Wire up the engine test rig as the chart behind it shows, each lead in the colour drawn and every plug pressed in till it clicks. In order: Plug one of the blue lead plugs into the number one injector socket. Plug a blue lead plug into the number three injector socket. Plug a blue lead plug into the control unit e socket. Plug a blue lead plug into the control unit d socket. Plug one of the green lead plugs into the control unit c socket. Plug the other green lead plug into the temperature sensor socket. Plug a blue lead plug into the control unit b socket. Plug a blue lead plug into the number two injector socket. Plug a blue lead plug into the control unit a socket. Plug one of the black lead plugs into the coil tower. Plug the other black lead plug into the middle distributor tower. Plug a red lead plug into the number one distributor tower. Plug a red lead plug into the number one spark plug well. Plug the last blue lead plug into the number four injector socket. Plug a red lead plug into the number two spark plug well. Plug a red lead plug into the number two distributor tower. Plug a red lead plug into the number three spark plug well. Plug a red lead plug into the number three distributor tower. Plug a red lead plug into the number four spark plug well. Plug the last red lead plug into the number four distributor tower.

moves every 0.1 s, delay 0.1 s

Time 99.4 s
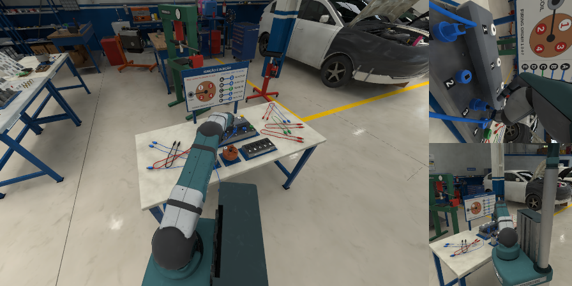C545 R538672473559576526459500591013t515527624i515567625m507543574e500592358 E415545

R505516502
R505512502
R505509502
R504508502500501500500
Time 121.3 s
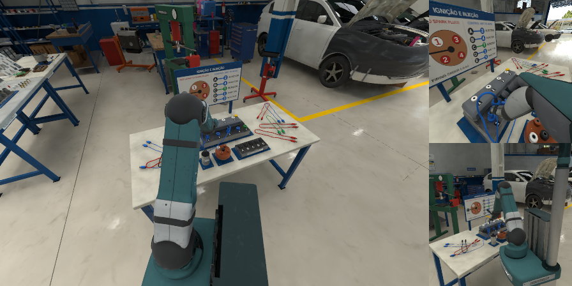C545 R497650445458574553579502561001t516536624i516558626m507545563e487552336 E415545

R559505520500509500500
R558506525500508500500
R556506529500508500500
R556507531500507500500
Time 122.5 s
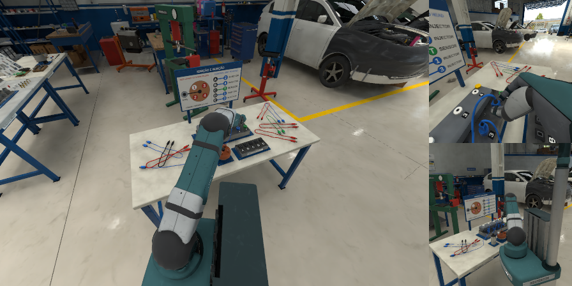C545 R539656467468574560590503544001t515535624i516557625m507545563e503574349 E415545

hold
hold
B499500498
B489500489
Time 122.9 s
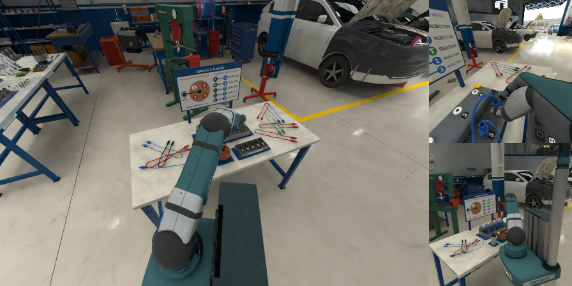C545 R539656467468574560590503544001t515535624i516557625m507545563e503574349 E415545

B473501473
R504500499 B458502458
B452502452
R500499500 B456502457
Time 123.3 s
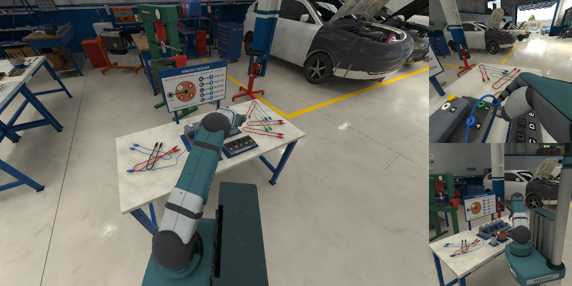C545 R539656466469574560590503544001t515535624i516557625m507545563e499574349 E415545

B469501468
B486500485
R496500500
hold
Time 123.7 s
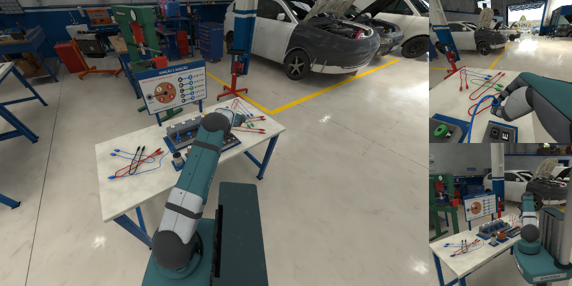C545 R539656467468574560590503544001t515535624i516557625m507545563e503574349 E415545

hold
hold
hold
hold
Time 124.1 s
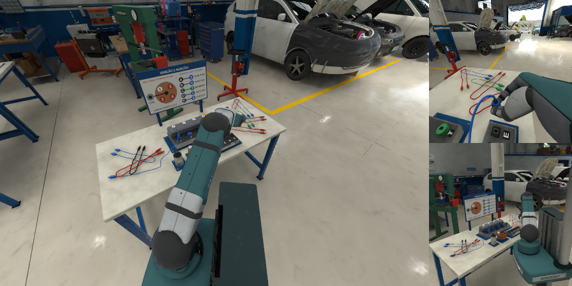C545 R539656467468574560590503544001t515535624i516557625m507545563e503574349 E415545

hold
hold
hold
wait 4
R498515502
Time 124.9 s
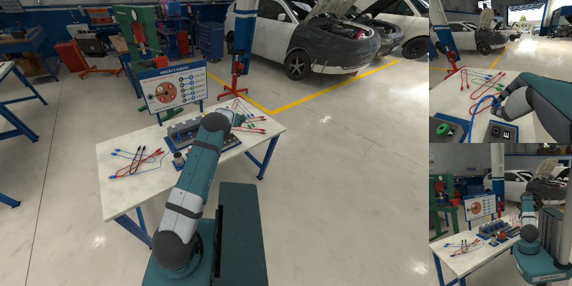C545 R539656467468574560590503544001t515535624i516557625m507545563e503574349 E415545

R497530504
R497534505
R498526505500499500500
R498519503
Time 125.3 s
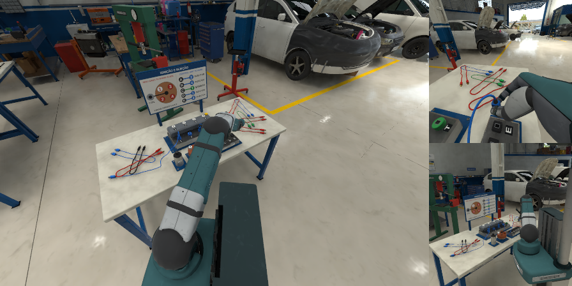C545 R538667468468574560589503545001t515535624i516557625m507545563e504580352 E415545

R498516501
R499509501
R500503500
hold
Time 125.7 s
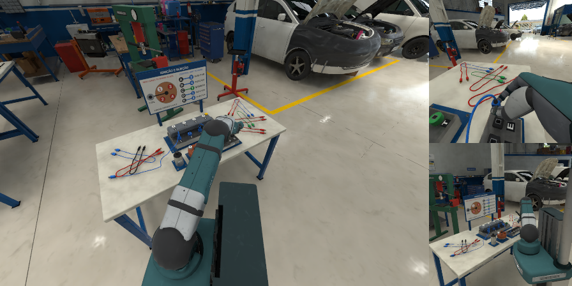C545 R537672469468574559589503545001t515535624i516557625m507545563e504585354 E415545

Rt503515495i502487495
hold
hold
hold
